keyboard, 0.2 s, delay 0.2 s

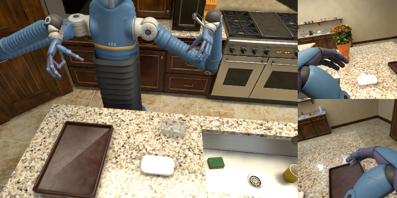R -365 587 766, 66 62 -42, -59 8 -80, 116, tips 15 -27 139, 24 111 142, 6 111 142, -9 31 71. L 221 601 889, -59 75 -31, -16 26 95, 116, tips 15 27 139, 23 -111 142, 6 -111 142, -11 -112 137. Camera 1024, 0 72 69, 100 0 0

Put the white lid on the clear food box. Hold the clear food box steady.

L> a5 f40 s38 i3 e10 j4
